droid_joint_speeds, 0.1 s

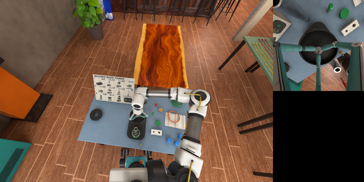R joints 107 28 -111 108 -84 73 67, 439 -19 166, 1 0 -100, -98 -18 -1, 22, tips 0 -17 167, 15 8 168, -16 9 167. Torso joints 304. Base. Camera 110 -7 1115, 53 -1 -85, -2 -100 0

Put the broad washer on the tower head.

[-0.04, 0.00, -0.02, 0.00, -0.04, -0.03, 0.01, 0.96, 0.000, 0.000, 0.000, 0.000, 0.000, 0.000, 0.000, 0.000, 0.000, 0.000, 0.000, 0.000, 0.00]
